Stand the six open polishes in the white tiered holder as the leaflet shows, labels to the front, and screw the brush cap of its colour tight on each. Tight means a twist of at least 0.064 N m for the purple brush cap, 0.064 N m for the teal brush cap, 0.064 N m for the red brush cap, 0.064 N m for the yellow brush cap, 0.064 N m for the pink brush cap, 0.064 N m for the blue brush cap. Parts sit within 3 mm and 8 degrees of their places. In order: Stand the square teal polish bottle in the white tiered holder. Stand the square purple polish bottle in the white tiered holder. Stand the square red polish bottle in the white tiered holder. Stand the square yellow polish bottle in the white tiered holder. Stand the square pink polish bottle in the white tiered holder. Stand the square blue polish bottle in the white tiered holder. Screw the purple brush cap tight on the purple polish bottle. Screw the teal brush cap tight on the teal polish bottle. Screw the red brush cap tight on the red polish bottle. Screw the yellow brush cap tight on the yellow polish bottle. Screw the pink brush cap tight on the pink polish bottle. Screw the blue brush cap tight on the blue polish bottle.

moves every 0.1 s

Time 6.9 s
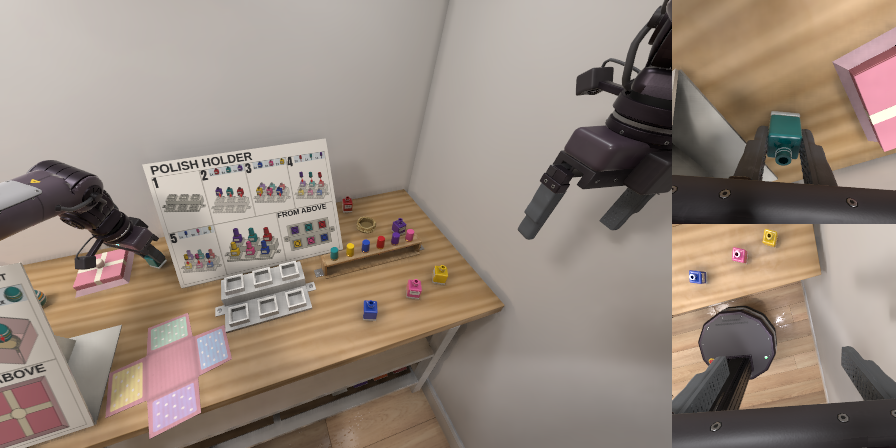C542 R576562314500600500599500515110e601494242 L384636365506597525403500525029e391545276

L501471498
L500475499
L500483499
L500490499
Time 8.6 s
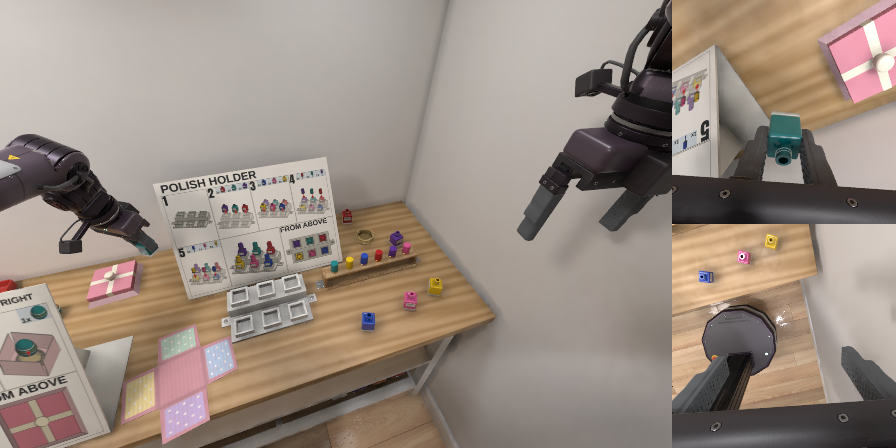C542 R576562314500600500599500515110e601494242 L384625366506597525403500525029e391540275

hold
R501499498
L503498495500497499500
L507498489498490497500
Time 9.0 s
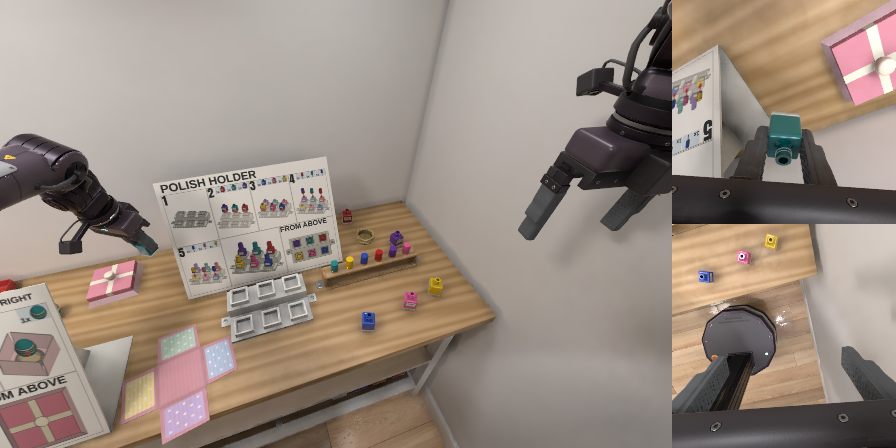C542 R576562314500600500599500515110e601494241 L384625365506597525403500523029e390540274

L513499480496481495500
L521500469493470493500
L525499462492461492500
L527499460491458492500
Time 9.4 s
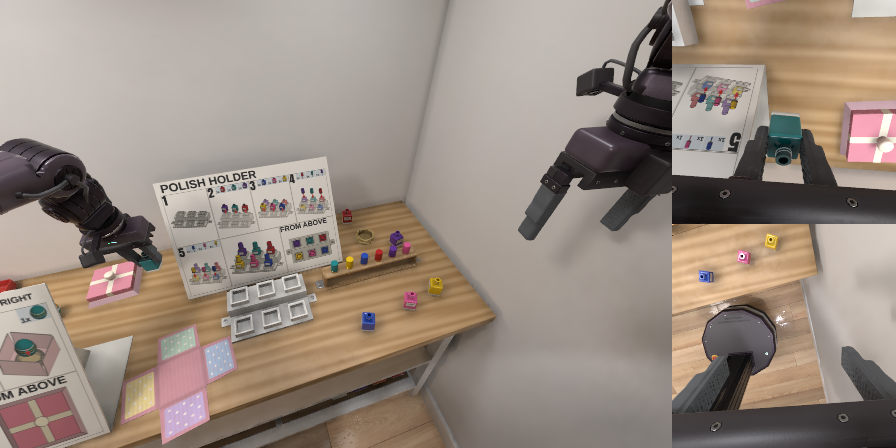C542 R576562314500600500599500515110e601494242 L394625351506598518405511472029e384541267

L529500461491456492500
L530500464491456493500e494499490
L530499469490456494500e499495497
L532499474490456495500e504492504
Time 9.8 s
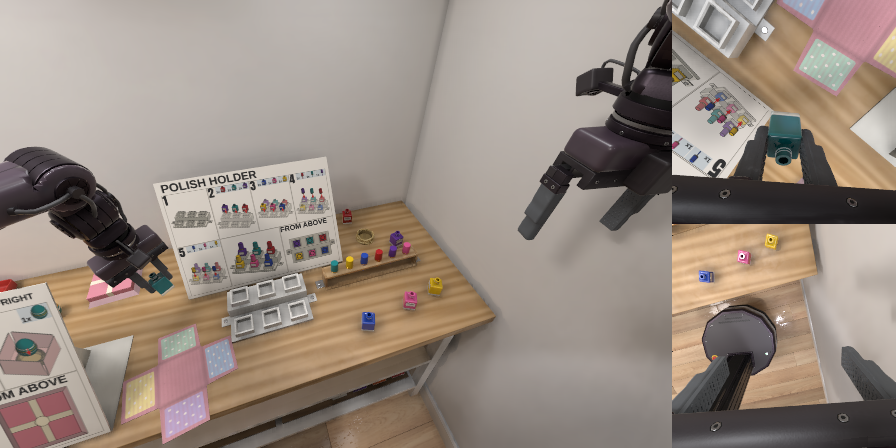C542 R576562314500600500599500514110e601494242 L407625337507599509446511417029e380542261

L533500479490456497500e508488509
L534499484491455498500e511490514
L535499491491455499500e515490519
L535500497490455499500e521491525
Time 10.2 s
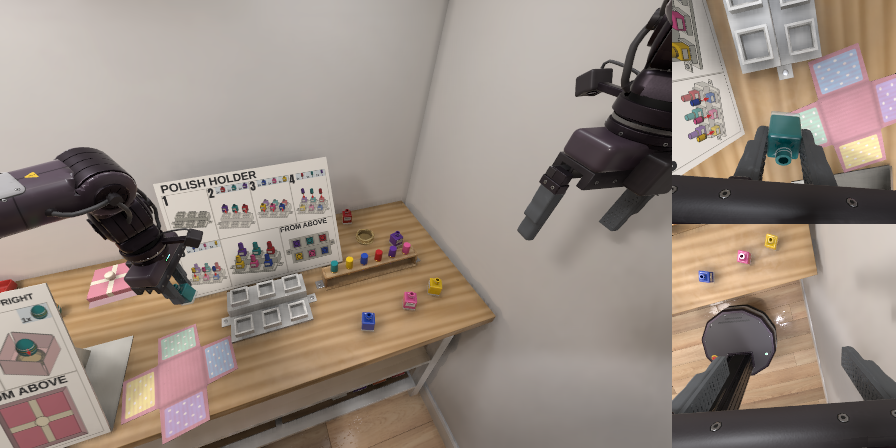C542 R576562314500600500599500515110e601494242 L422625331507600499511499401029e384537266

L536499504491456500500e526492529
L538499511491455502500e533492533
L539500516491455503500e539494535
L539501519491456504500e543498534
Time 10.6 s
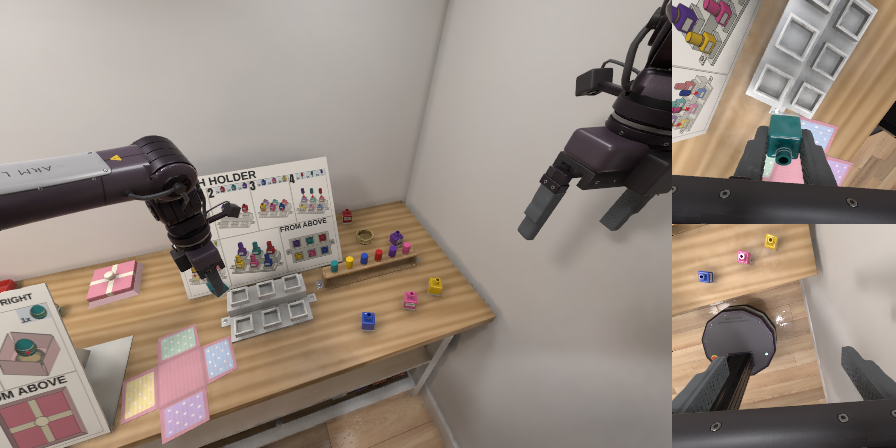C542 R576562314500600500599500515110e601494242 L436625336507599491565489425029e398533280

L538503519491456504500e546501532
L534506518491456506500e546507528
L529510516492457507500e546512525
L524516513492458507500e543518521
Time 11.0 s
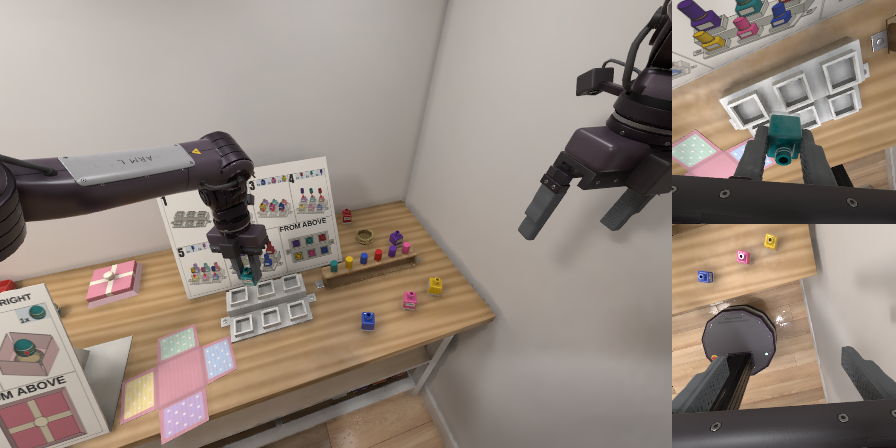C542 R576562314500600500599500515110e601494241 L453629345507598480599491492029e417536292

L518518509492462507500e538518516
L510517504494471506500e527515510
L503513500497482504500
L499507498499492502500
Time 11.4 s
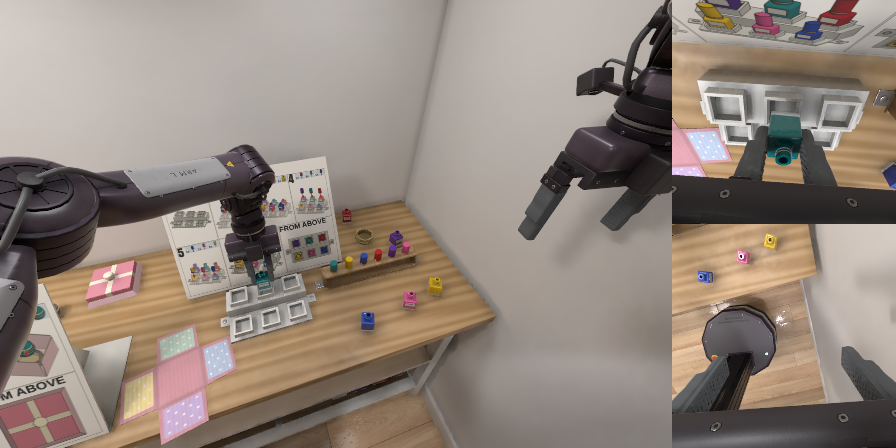C543 R576562314500600500599500515110e601494241 L457636347508597475596499529029e428542296

hold
L499499498
hold
hold
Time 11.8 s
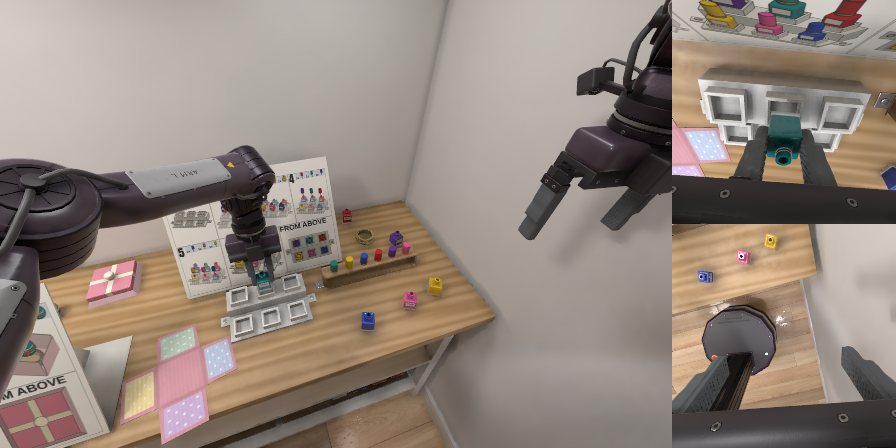C542 R576562314500600500599500515110e601494241 L457636347508597475595500531029e429542297

hold
L498500498
hold
hold
hold
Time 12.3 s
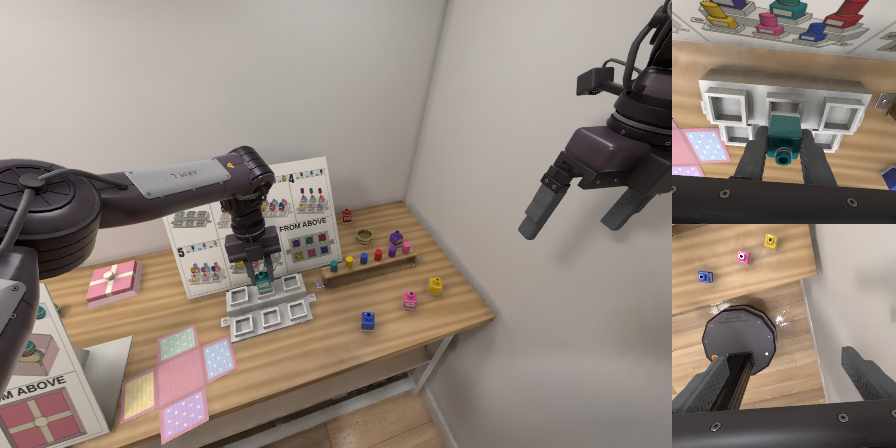C542 R576562314500600500599500515110e601494241 L457636347508597475595500531029e429543297

L499504499
L498510499
L498512499
L499511499501499500514
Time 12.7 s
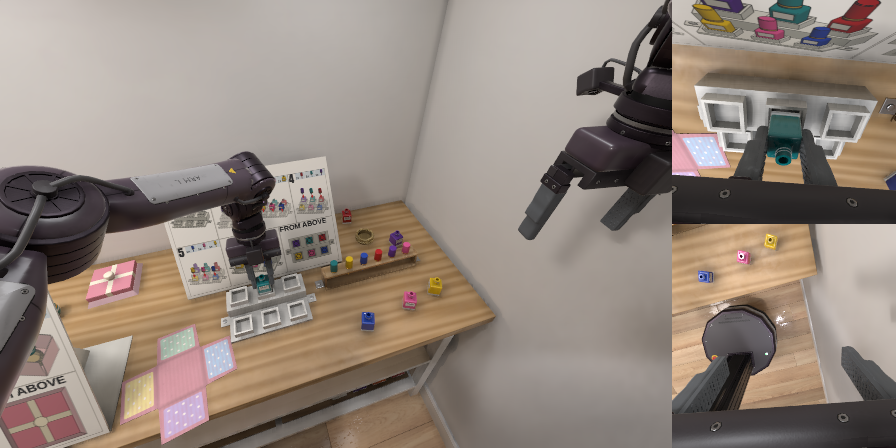C542 R576562314500600500599500515110e601494241 L457640348508597475595500531029e429545297

L500507498500500500511
L499502498500500500500
hold
hold
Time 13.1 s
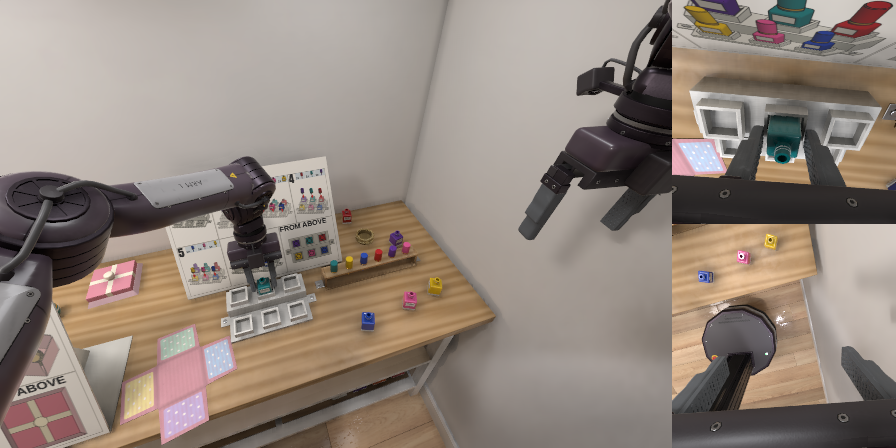C542 R576562314500600500599500515110e601494241 L457642347508597476595500531039e429546297

hold
hold
hold
L500490498
L499480499
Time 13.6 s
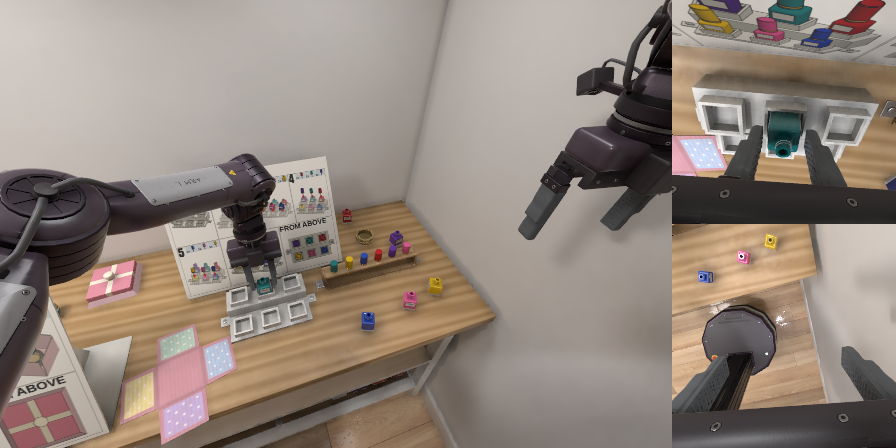C542 R576562314500600500599500515110e601494241 L457639347508597476595500531040e429545297

L494469501503500501500
L487464503507500502500
L472472509510500503500e477478489
L457485514511500504500e476485488
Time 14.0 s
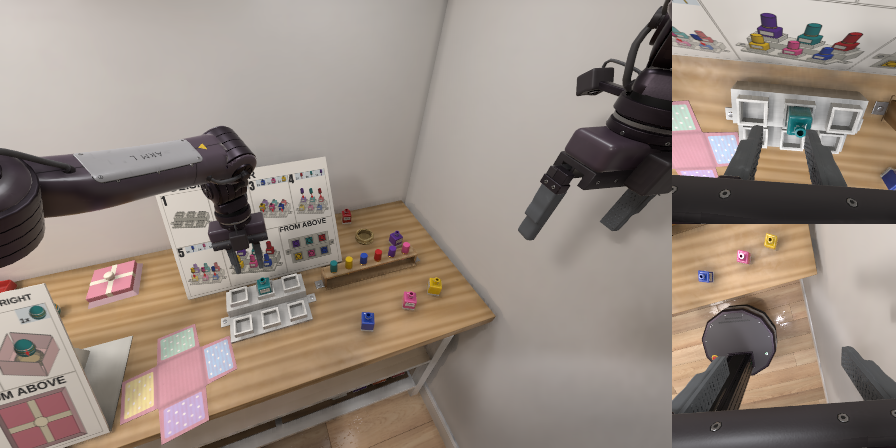C542 R576562314500600500599500514110e601494242 L448627351504599487595500531040e421536293

L452493517511500504500e477492489
L456496516510500503500
L467494512507500502500
L479492506
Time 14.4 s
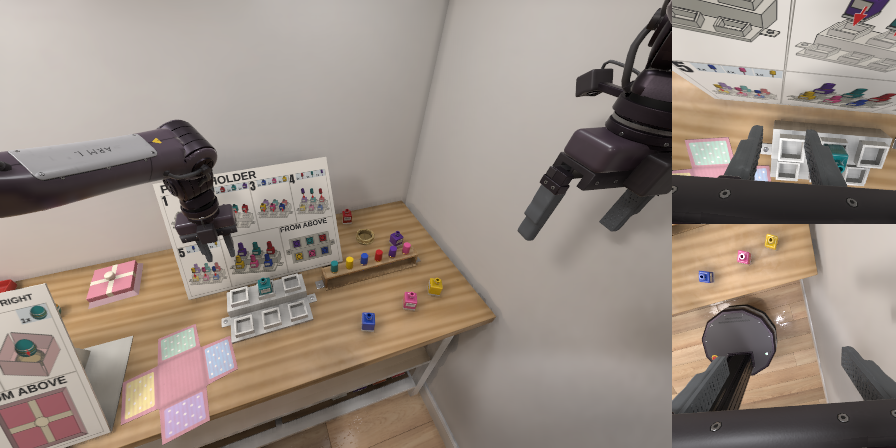C542 R576562314500600500599500515110e601494242 L432625357500600499595500531040e412533288

L490494502
hold
hold
L500499499501500500500
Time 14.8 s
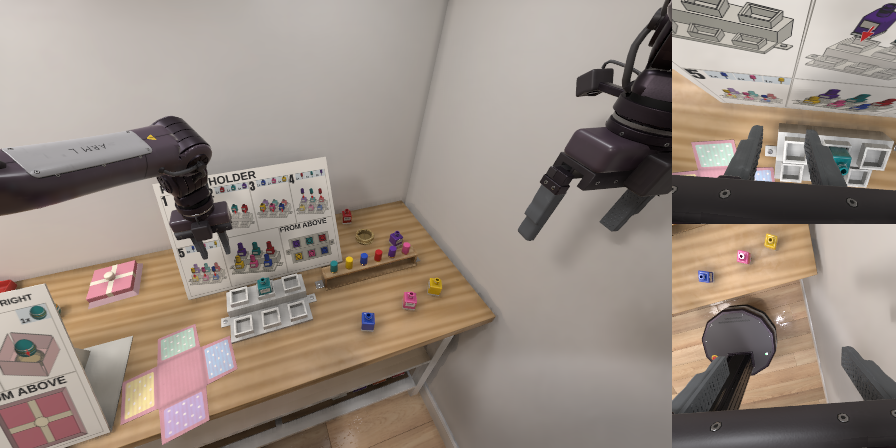C542 R576562314500600500599500515110e601494242 L430624358500600499595500531040e411533288

hold
hold
L500499498
R500494499e499495503 L500495498e504496502
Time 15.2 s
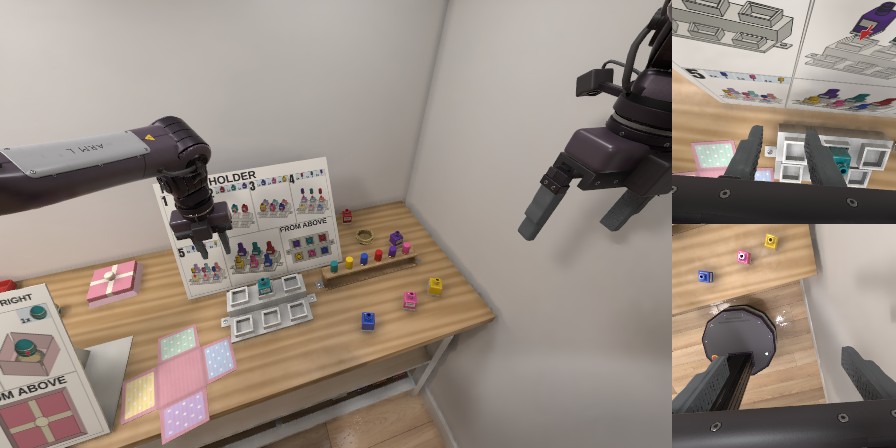C542 R576562314500600500599500515110e601494242 L430624358500600500595500531040e411533288

R499486499e499487503 L500487499e505488502
R499479498e498480503 L500479499e504482502
R500475498e496477503 L499474498e503480502
R500475498e496477503 L499475498e503480502
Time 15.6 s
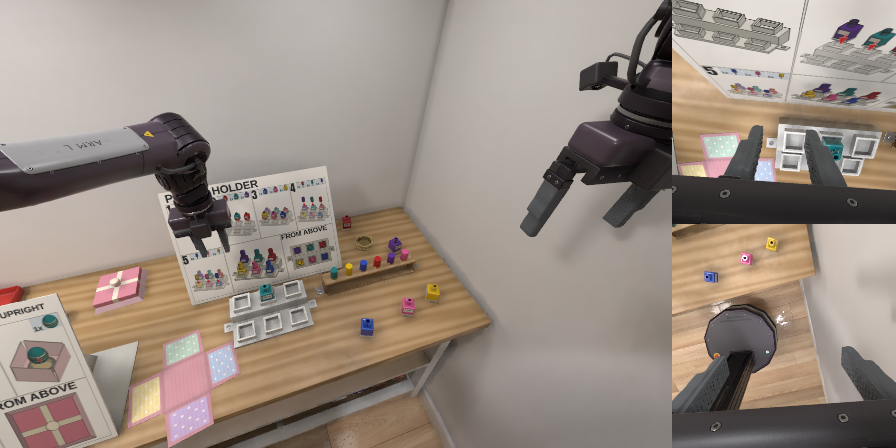C542 R576560314500600500599500515110e600494241 L430622358500600500595500531040e411533288

R499479498e498478503 L500479498e504482502
R499480499e499479504 L500481498e504482503
R500484499e502481505 L500484499e503484503
R500492499e503488504 L500491499e503491503
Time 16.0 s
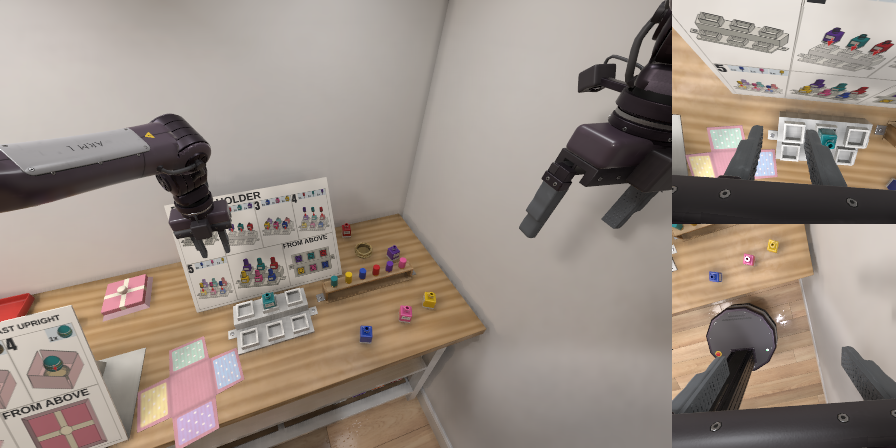C542 R576561314500600500599500515110e601494241 L430623358500600500595500531040e411533288

hold
L499500498
hold
hold
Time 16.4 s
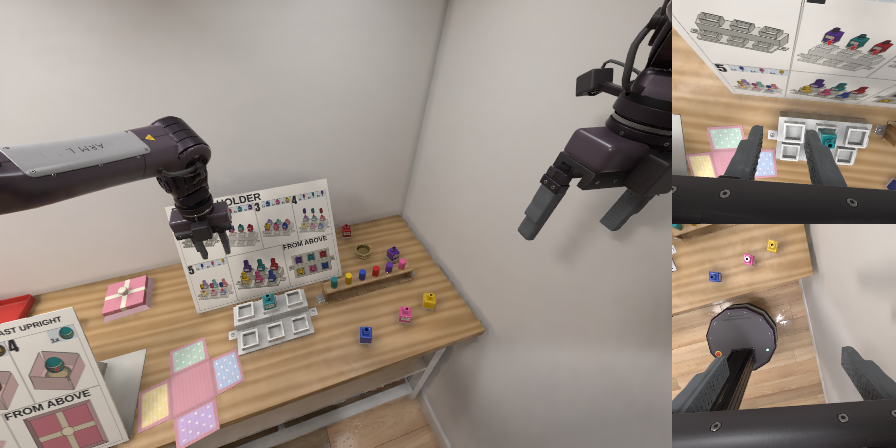C542 R576562314500600500599500515110e601494242 L430624358500600500595500531040e411532288

hold
B501503506
B504508519
B508515535
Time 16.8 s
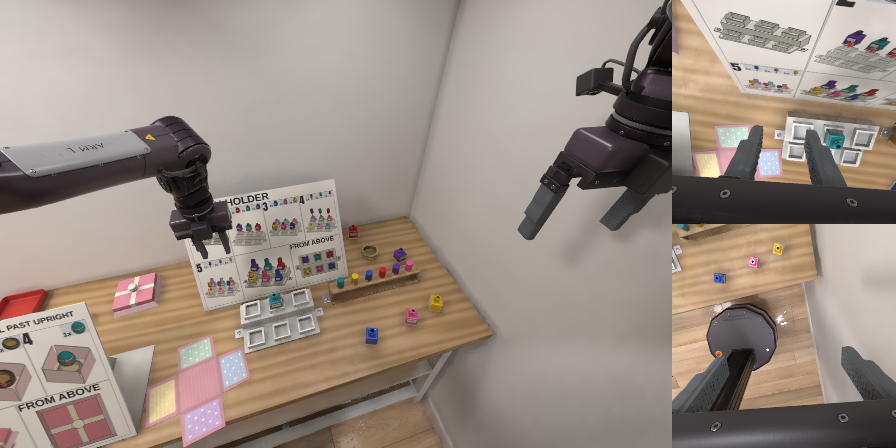C542 R576562315499600500599501514110e600494240 L429623358499600500595501531040e411532289

B511522549
B513527559
B514529565
B514530568
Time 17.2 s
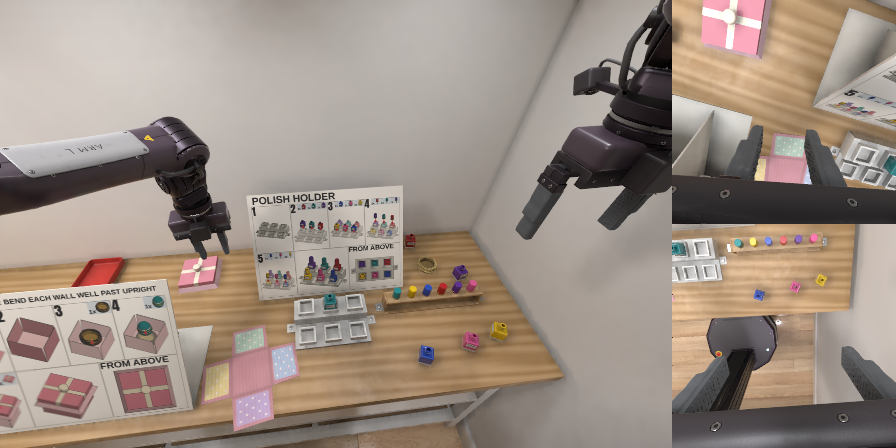C543 R576562314500600500599500515110e603493238 L429624358500600500595500531040e415533289

B514529566
B512527560
B510523551
B508517539
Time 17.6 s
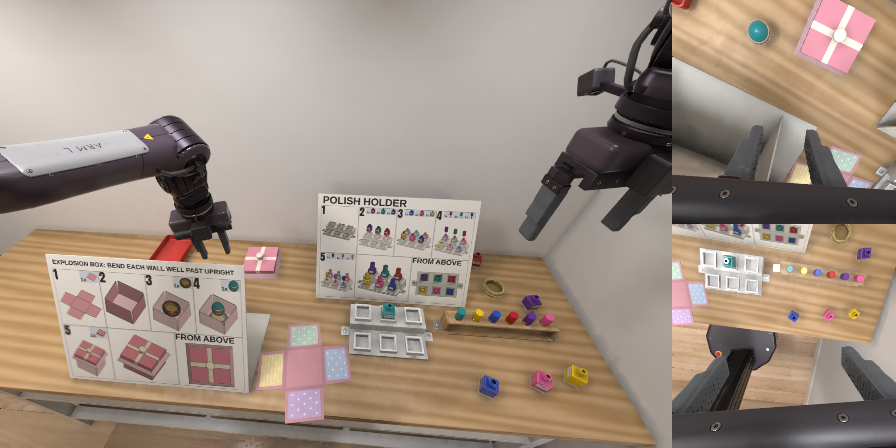C543 R576562314500600500599500515110e604494239 L430624358500600500595500531040e414532288

B506510525
hold
hold
hold
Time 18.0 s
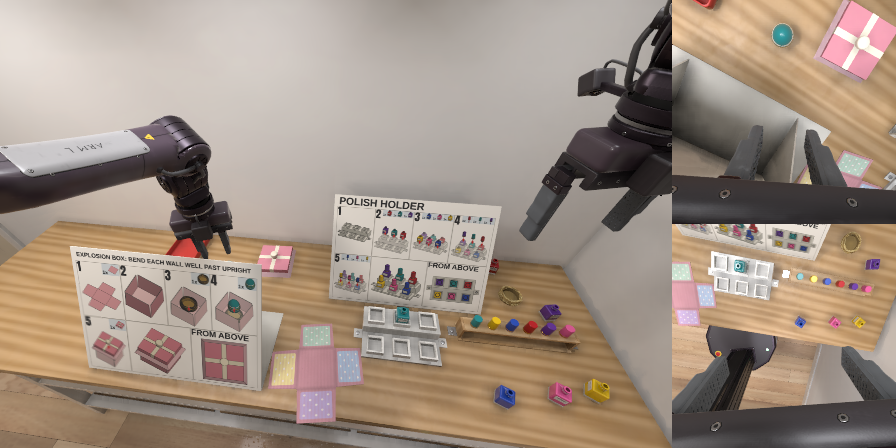C543 R577562314500600500599500515110e602494241 L430624358500600500595500531040e412532287

hold
hold
hold
hold
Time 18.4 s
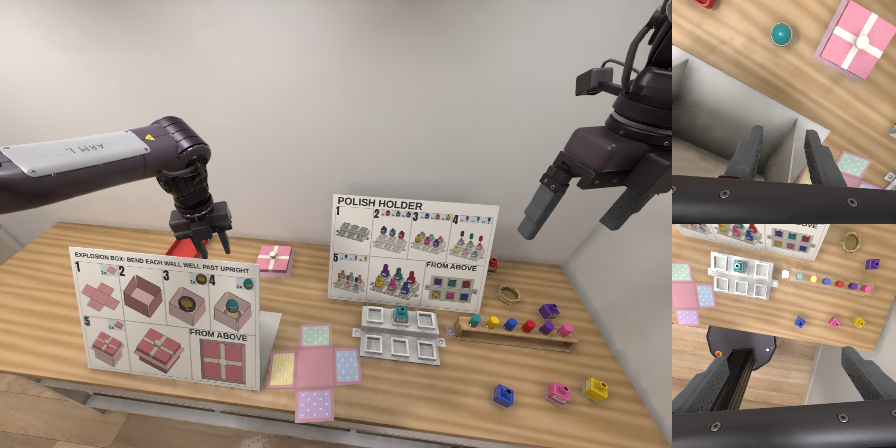C542 R576562314500600500599500515110e601494242 L430624358500600500595500531040e411532288

hold
hold
hold
hold
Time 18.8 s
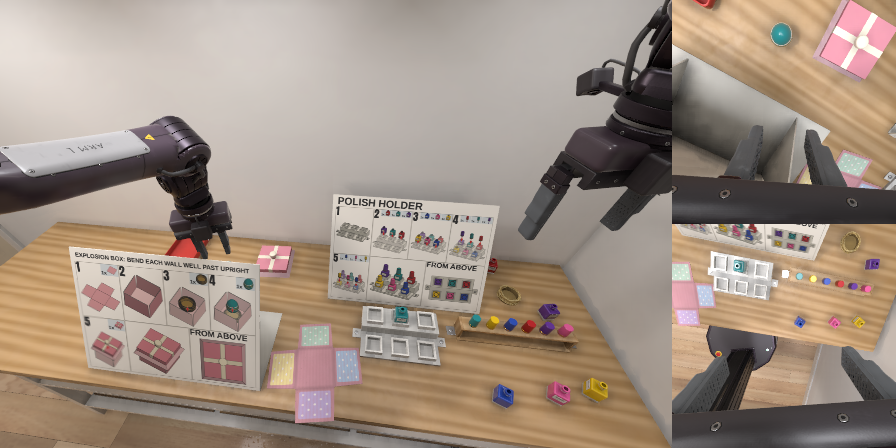C542 R576562314500600500599500515110e601494242 L430623358500600500595500531040e411532288

R500499499
R502499500501499501500
R506499501502497501500
R511499502502496502500
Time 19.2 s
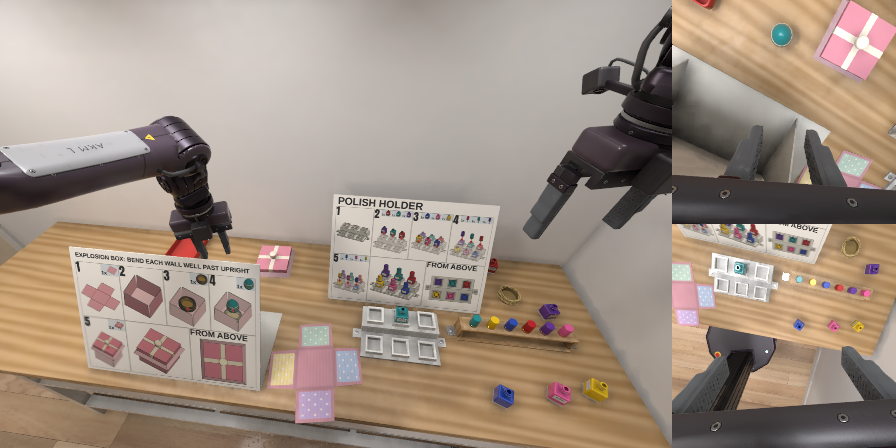C542 R578562315498600502598501518110e602495241 L430624358500600500595500531040e411532288

R514499502503495502500
R517499503504494502500
R520500503505492503500
R523502503505491504500
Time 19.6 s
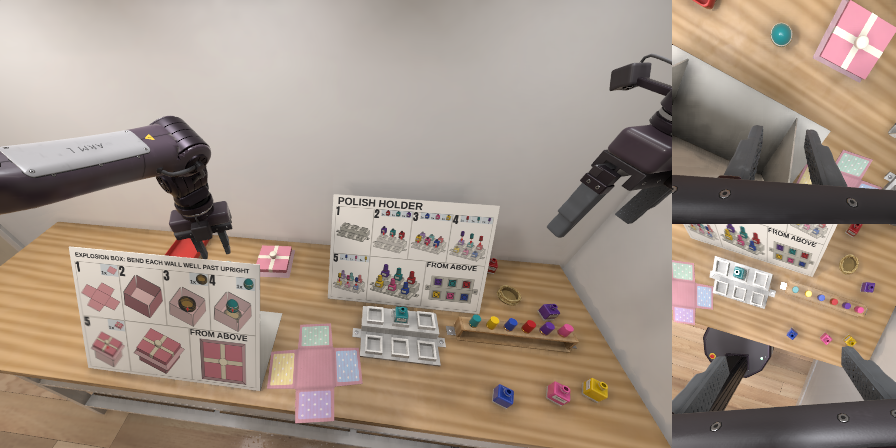C542 R585562317494600506596504526110e606498237 L430624358500600500595500531040e411532288

R526503503506490503500
R528505503507489503500
R530508503507487503500e516518494
R531512502507486502500e517520495
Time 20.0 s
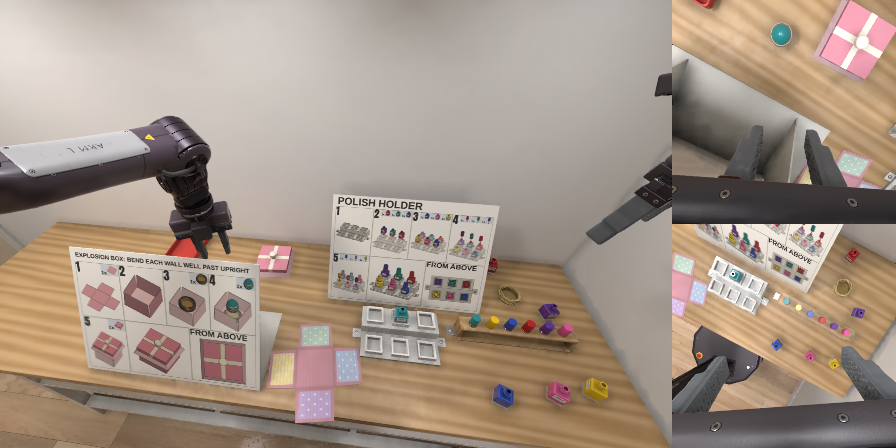C542 R598564319486598514590506544110e612505233 L430623358500600500595500531040e411532288

R532516501508485501500e516521494
R531520501508483501500e516523495
R530524500508482500500e516525497
R528528500508481499500e515526498
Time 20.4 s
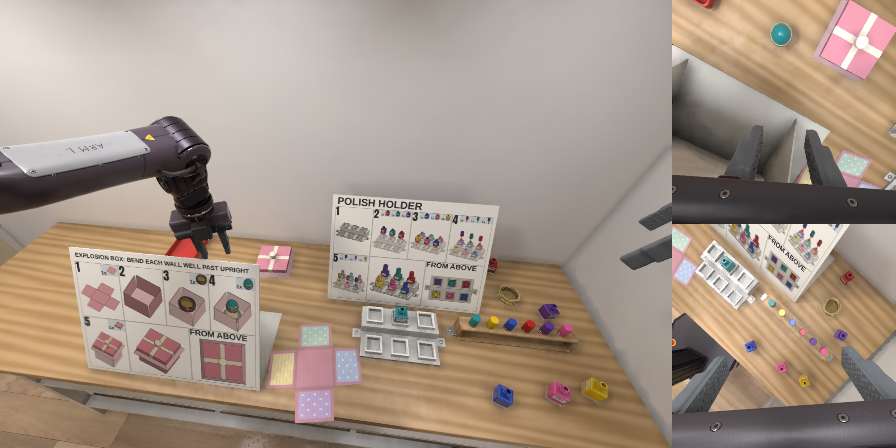C542 R614575320478595522573500568110e619515230 L429624358500600500595500531040e411532288

R525533501508479499500e515528501
R522537501508478498500e515530503
R518540501508477497500e513530505
R514542502507475496500e512530508
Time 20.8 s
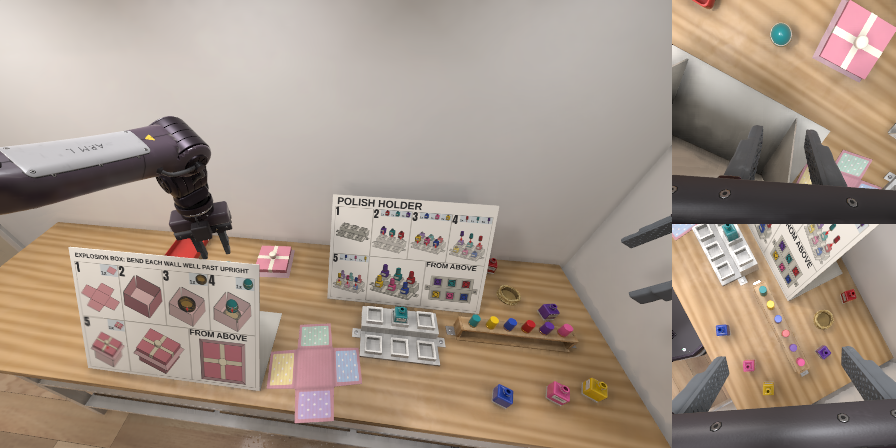C542 R623593321472593525545489589110e625528230 L429624358500600500595500531040e410532288

R510544502507474495500e511531512
R506545503507473494500e509529512
R502545504507472494500e507527515
R499544504506471494500e506525517
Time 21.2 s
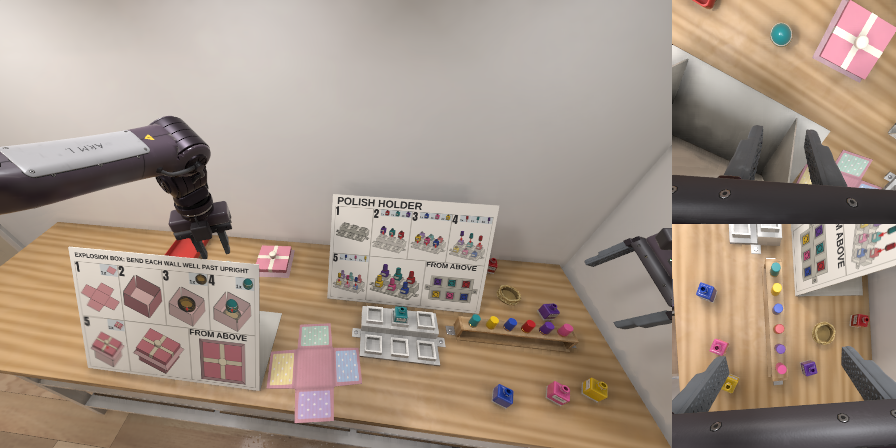C542 R626614323469593522503478597110e629541234 L429623358500600500595500531040e410532288

R497542504505470493500e505523519
R496540504505469492500e503521522
R495538505505469492500e502517522
R496534505505469491500e500514523
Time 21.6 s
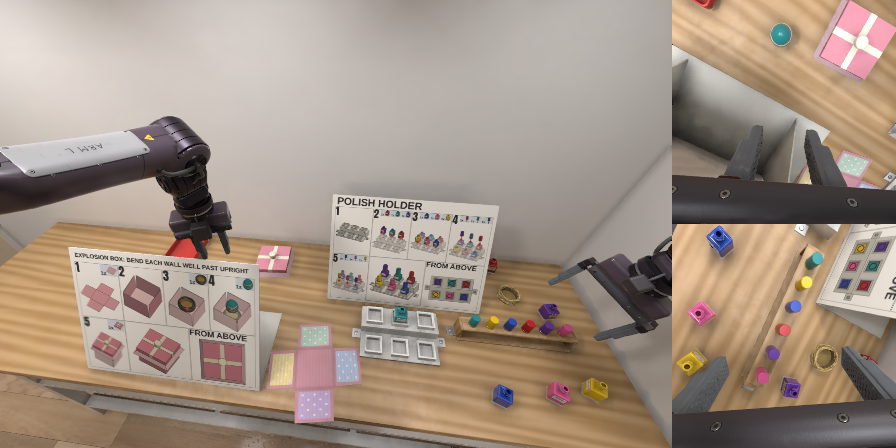C542 R624632326471595515455473585110e630549243 L429624358500600500595500531040e410532288

R497531504504470491500e499513523
R497526505503470491500e498511524
R499523504503471491500e497509524
R501520504502472491500
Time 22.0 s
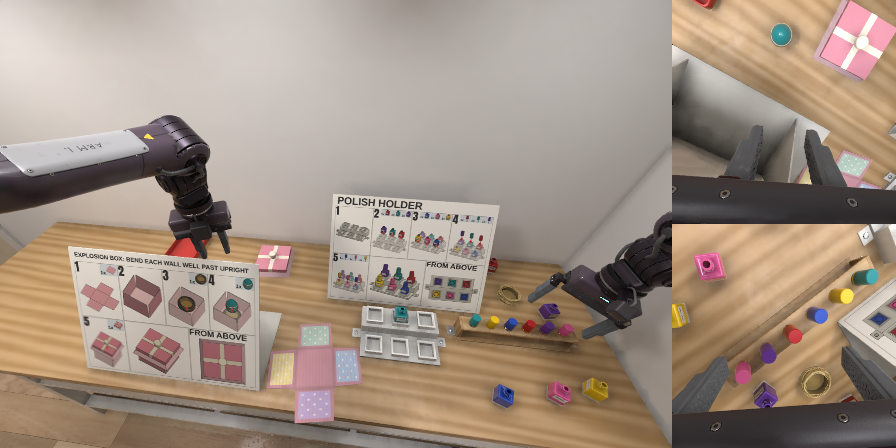C542 R624642328478597508423478559110e630554251 L429623358500600500595500531040e410532287

R502516505502473491500
R503514504501475492500
R505510504501477492500e496503517
R506507503500480493500e496498517 Le504500502
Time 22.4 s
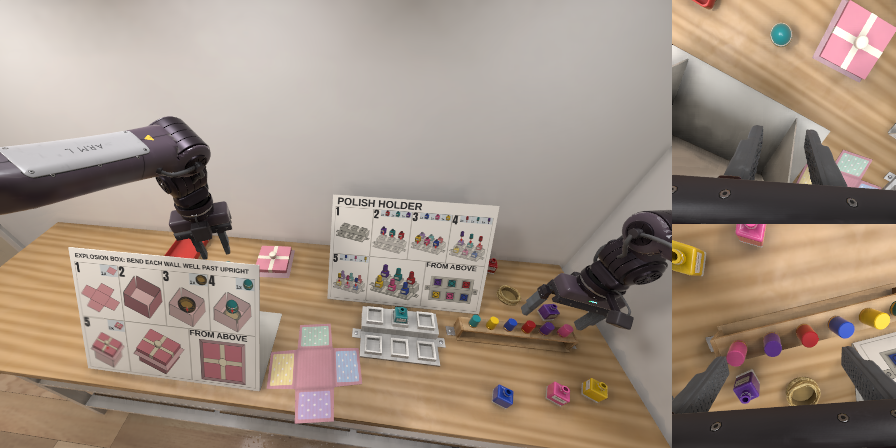C542 R626650331489599503403489521110e628556258 L429624358500600500595500531040e410533287

R506505503500482494500e497498516
R508502505500483493500e497498515
R506502502499487494500e497497512
R504501501500490496500
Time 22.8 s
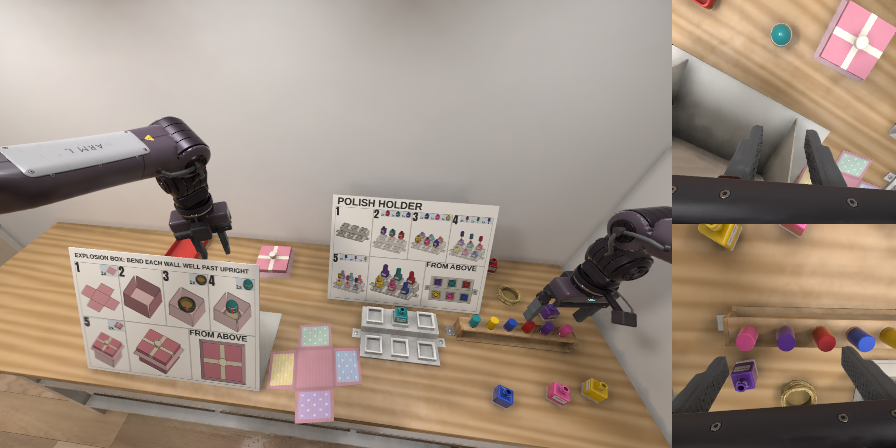C543 R629652333498600500400498498110e627555263 L429624358500600500595500531040e410532287

R503499501500492497500
R502499500500495498500
hold
hold
R499499499
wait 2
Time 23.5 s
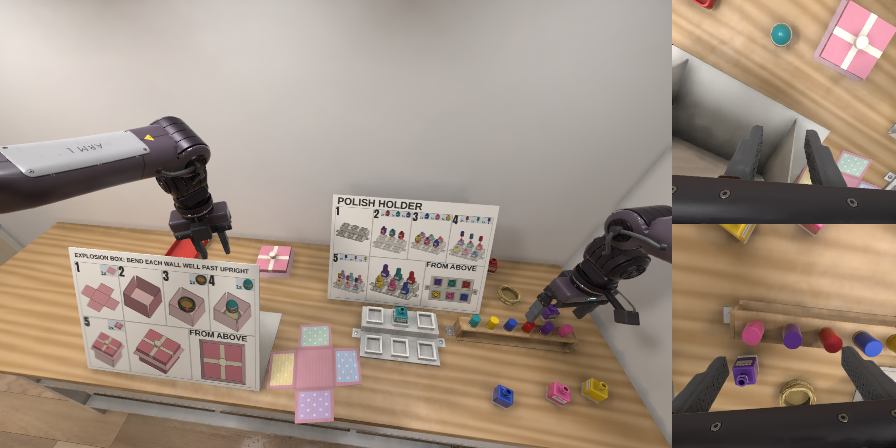C542 R630652333500600500400500492110e626555264 L429624358500600500595500531040e410532287

hold
hold
R498498498
hold
R499498498
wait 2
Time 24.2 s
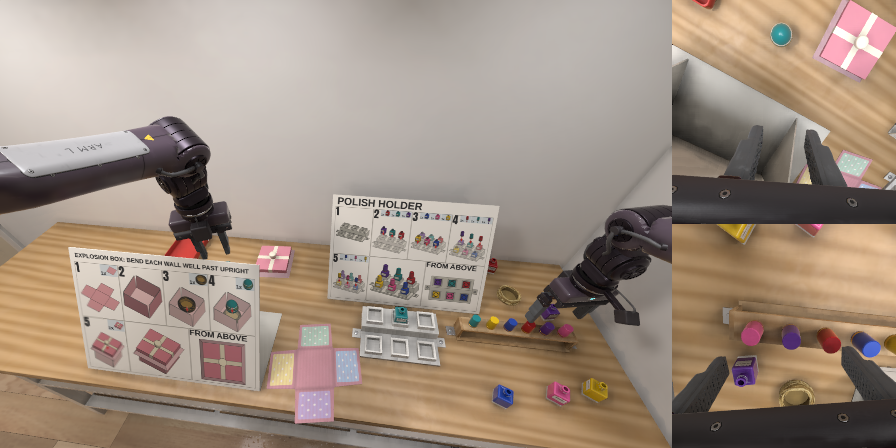C542 R630652333500600500400500492110e627555264 L429624358500600500595500531040e410532287

R506501506503500500460
R515504514507500500460
R523508522512500501460
R528511527515500501500
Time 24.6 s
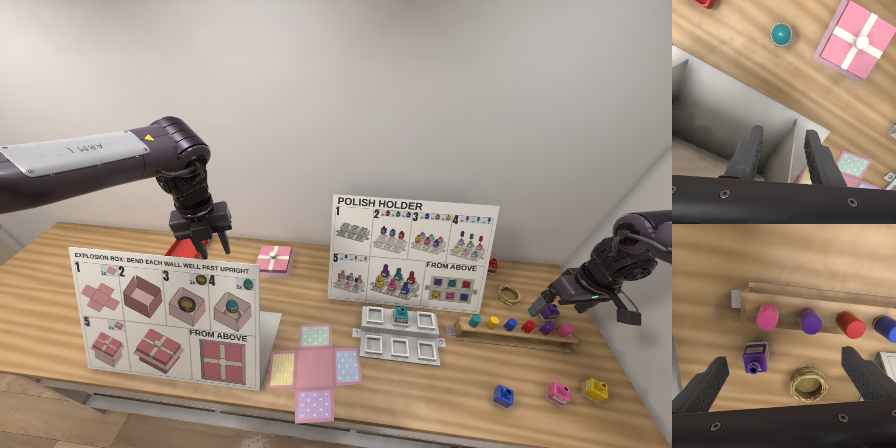C542 R636654339499599510400500492109e627555264 L429624358500600500595500531040e411532287

R524511523513500501500
R515509515510500500462
R506505507507500500500
R502500501
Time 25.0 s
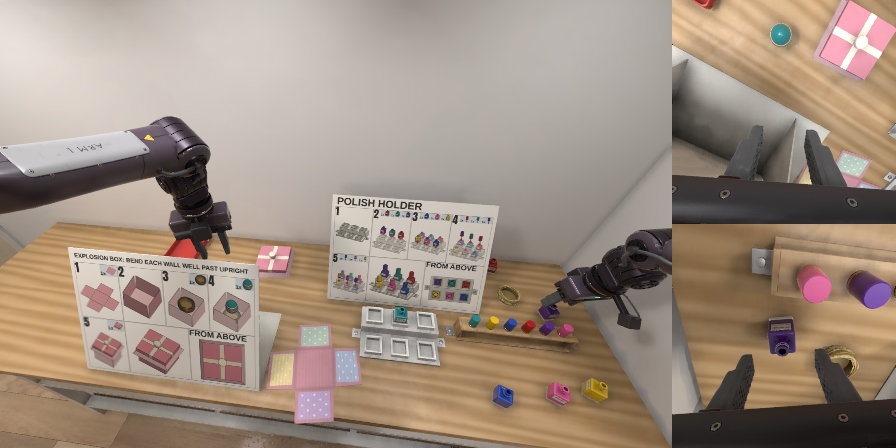C543 R644659347498597525400500492056e626557264 L429624358500600500595500531040e410532287

hold
hold
R499500499496500500500
R499501499491501499500
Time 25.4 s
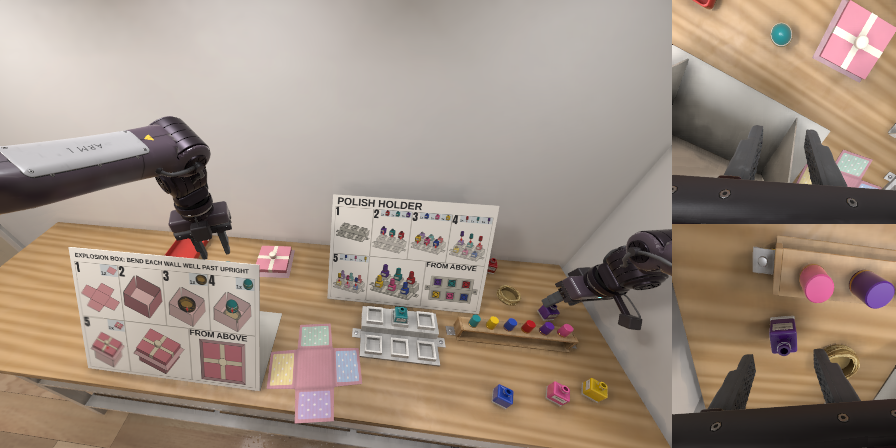C542 R644659347498597523400500492056e626557266 L429623358500600500595500531040e410532288

R498502498487501499500e484500538
R499503498484501499500
R499508499487501498500
R498518497492501499500
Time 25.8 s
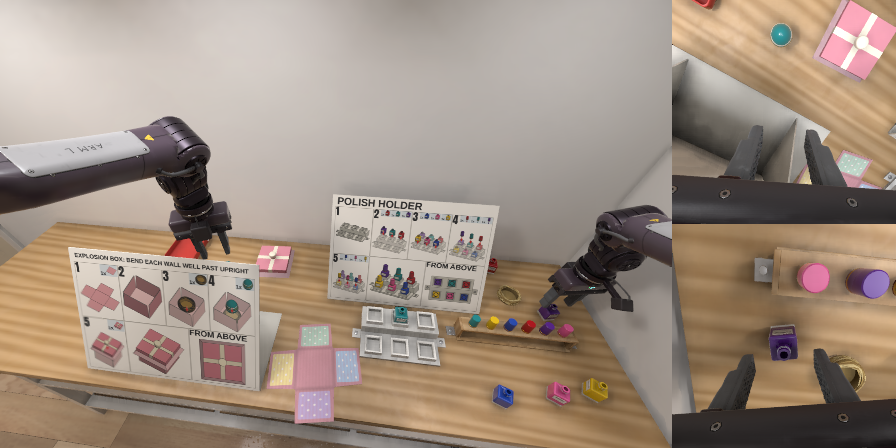C543 R644661347500600503400500493056e618558282 L429624358500600500595500531040e411532287

R500521496
R500518497
R499510498500500499500
hold
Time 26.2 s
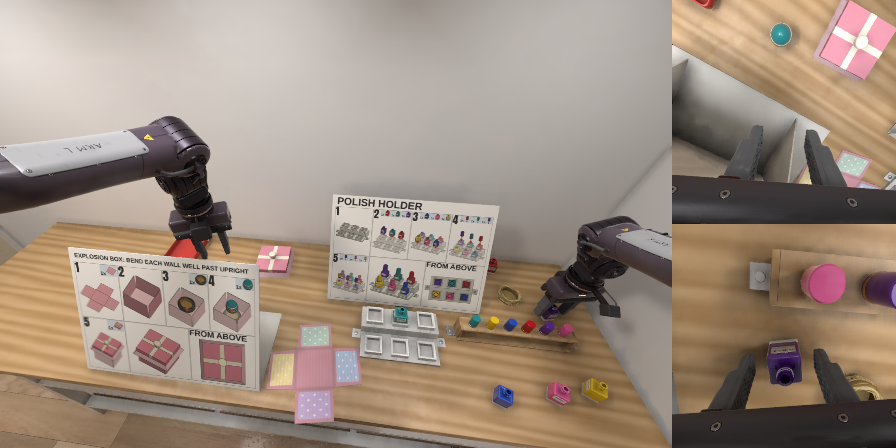C543 R644669346500600500400500494056e613563286 L429623358500600500595500531040e410532287

R498498499500500500500
R499498498500500500460
R499498498500500500460
R499498498500500500460
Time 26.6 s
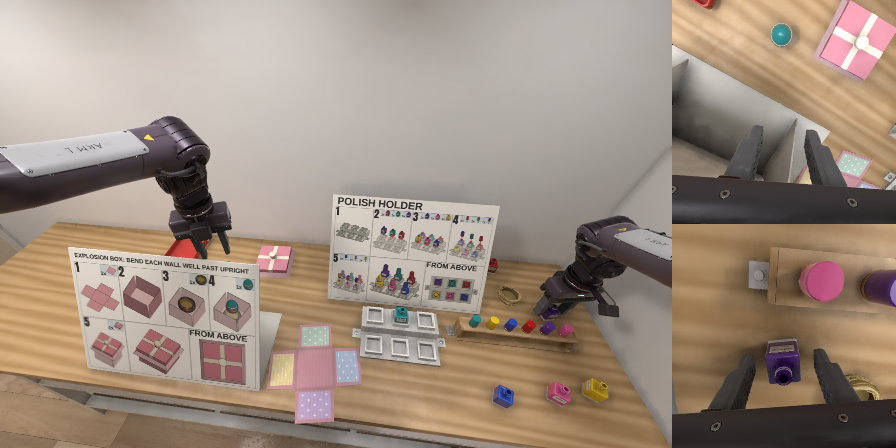C543 R644669346500600500400500494056e613563287 L429624358500600500595500531040e410532287

hold
R499499498500500500460
R499499498500500500469
hold
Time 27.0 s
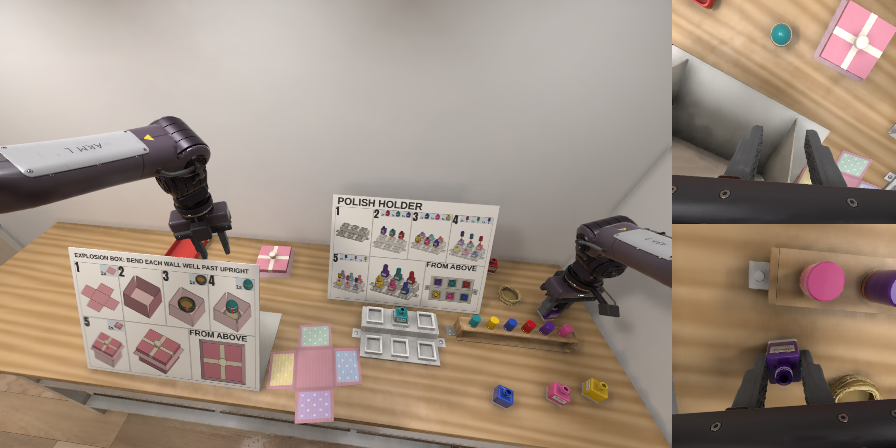C543 R644669346500600500400500494029e613563287 L429624358500600500595500531040e410532287

hold
R499488498
R498475498
R494460498500501500500
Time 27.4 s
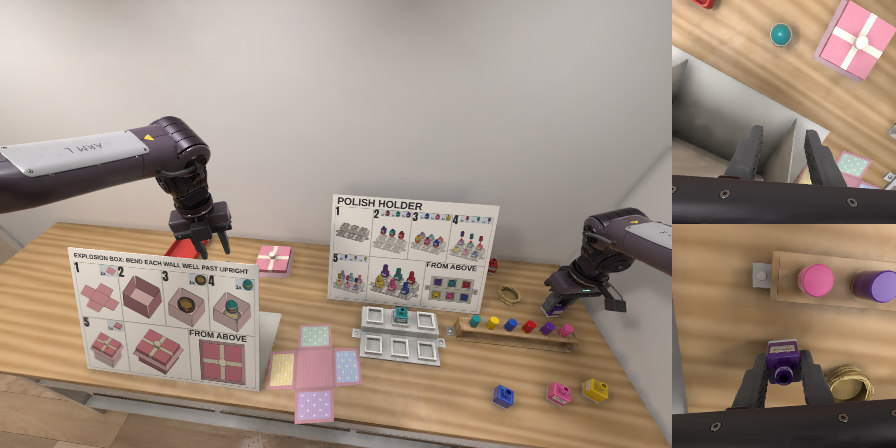C543 R643662346500600500400500494029e615560285 L429624358500600500595500531040e410532287

R488450498500502500500
R476449497500502500500
R465455496500503500500
R455465496
